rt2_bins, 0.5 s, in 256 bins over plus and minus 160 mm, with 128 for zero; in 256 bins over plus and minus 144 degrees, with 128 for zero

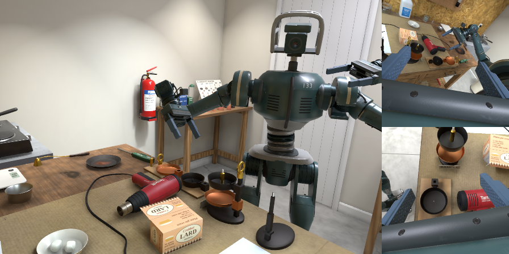R 430 -350 1111, 38 60 -70, 92 -34 21, 110. L 303 140 1342, 40 -89 -21, -86 -44 27, 110. Base. Camera 1361 -77 1394, -93 -26 -25, -28 96 5

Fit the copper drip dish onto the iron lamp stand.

0 107 103 70 131 133 124 0 128 128 128 128 128 128 0 128 128 128
